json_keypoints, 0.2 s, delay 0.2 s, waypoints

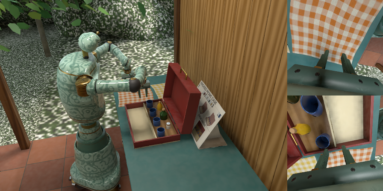R 456 3 128, 1 0 -100, -99 -10 -1, 42. L 356 282 91, 1 1 -100, -99 -11 -1, 39. Base. Camera 355 -1690 1155, 5 85 -52, 99 -10 -6
{"right": {"points": [455.7, 3.5, 247.6, 487.0, 6.4, 127.7, 425.7, 0.0, 127.4]}, "left": {"points": [354.7, 281.4, 210.5, 326.2, 278.9, 90.3, 385.1, 285.5, 90.8]}, "base": [0.0, 0.0, 0.000]}

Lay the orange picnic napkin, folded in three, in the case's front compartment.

{"right": {"points": [455.6, 3.3, 247.0, 486.9, 6.2, 127.2, 425.7, -0.2, 126.9]}, "left": {"points": [355.3, 280.1, 211.7, 326.8, 277.5, 91.4, 385.8, 284.0, 91.9]}, "base": [-17.6, 67.4, -0.033]}
